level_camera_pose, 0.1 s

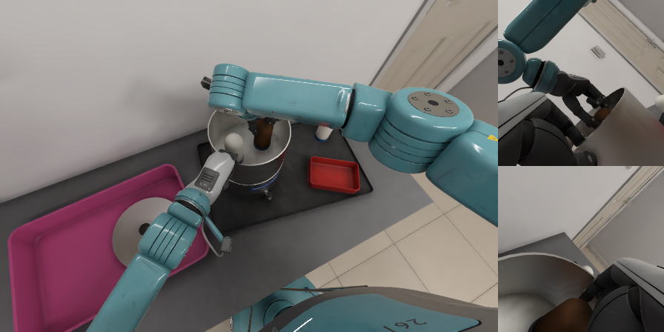R 52 478 353, 0 100 0, 82 0 58, 26, tips 16 19 124, 16 75 125, 6 44 72. L -27 467 233, 23 79 56, -30 61 -73, 0, tips 16 -40 123, 16 -55 125, 7 -45 63. Base. Camera 707, 2 90 44, 100 -2 0
R513620338500600500582500558026t500500500i500500500m500500500 L493617308523579556470561427000t500500500i500500500m500500500 B500500500

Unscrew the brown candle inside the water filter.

R513620339500600500574500568011t501517496i502482496m500500497 L493617308524579557470561427000t502485494i503518492
